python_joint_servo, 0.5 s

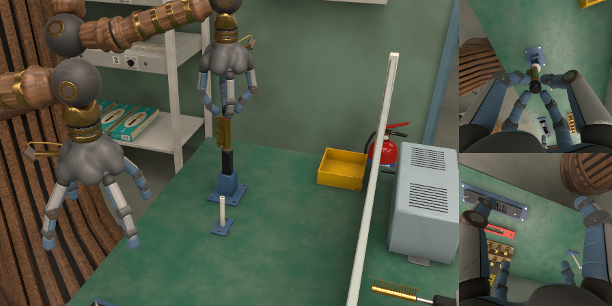R joints 42 38 -77 91 37 -99 -51, 659 -159 973, 0 0 -100, 0 100 0, 195, tips 0 -110 179, 109 0 179, 0 109 179, -109 0 179. L joints -59 36 87 112 -38 -109 -169, 572 285 1034, 0 0 -100, 60 80 0, 35, tips 0 27 178, 27 0 179, 0 -28 179, -27 0 179. Torso joints 598. Camera 1369 -505 1550, -61 61 -50, 71 70 -1
right.servo_j([0.726, 0.658, -1.345, 1.591, 0.647, -1.723, -0.893])
right.gripper.move(0.195)
right.move_thumb(0.000, -0.110, 0.179)
right.move_index(0.109, 0.000, 0.179)
right.move_middle(0.000, 0.109, 0.179)
right.move_ring(-0.109, 0.000, 0.179)
left.servo_j([-1.028, 0.629, 1.525, 1.949, -0.666, -1.896, -2.954])
left.gripper.move(0.035)
left.move_thumb(0.000, 0.027, 0.178)
left.move_index(0.027, 0.000, 0.179)
left.move_middle(0.000, -0.028, 0.179)
left.move_ring(-0.027, 0.000, 0.179)
torso.move(0.598)

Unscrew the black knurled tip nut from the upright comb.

right.servo_j([0.726, 0.658, -1.345, 1.590, 0.646, -1.722, -0.894])
left.servo_j([-1.028, 0.647, 1.538, 1.948, -0.684, -1.884, -2.936])
left.gripper.move(0.027)
left.move_thumb(0.000, 0.023, 0.178)
left.move_index(0.023, 0.000, 0.179)
left.move_middle(0.000, -0.024, 0.179)
left.move_ring(-0.022, 0.000, 0.179)
